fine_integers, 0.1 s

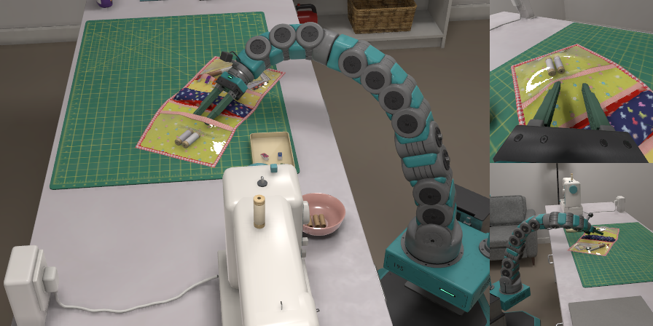R 441 -534 923, 86 -13 -49, -23 -96 -14, 43. Camera 1549 587 1975, -59 -52 -61, -65 76 -2
44056,-53419,92330,-26722,4297,-15803,4283

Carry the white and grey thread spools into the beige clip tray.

44211,-53380,92353,-26790,3431,-15713,3467
